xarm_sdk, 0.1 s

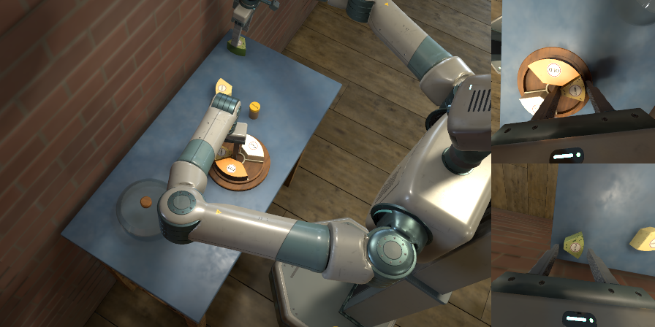R 813 -313 74, 12 1 -99, -14 99 0, 72. L 584 98 45, 0 0 -100, 87 49 0, 64. Camera 233 623 1255, 20 -40 -89, -82 -57 7
right.set_servo_cartesian([812.6, -312.5, 73.8, -179.8, 6.9, -171.8])
right.set_gripper_position(476)
left.set_servo_cartesian([584.1, 98.0, 44.8, -179.8, 0.0, 119.4])
left.set_gripper_position(422)

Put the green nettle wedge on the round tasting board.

right.set_servo_cartesian([813.1, -313.0, 70.9, -179.8, 6.9, -171.8])
left.set_servo_cartesian([584.1, 98.3, 46.7, -179.8, 0.0, 119.3])
left.set_gripper_position(468)
